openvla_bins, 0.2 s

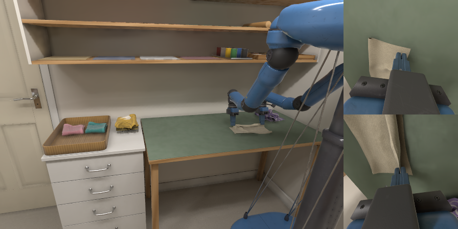R 692 65 1490, 4 100 8, -14 -7 99, 2. L 458 72 1458, 3 99 13, -14 -13 98, 2. Base. Camera 620, 2 -93 -36

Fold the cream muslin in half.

129 126 127 130 127 129 15 129 126 126 130 127 129 1 128 128 128
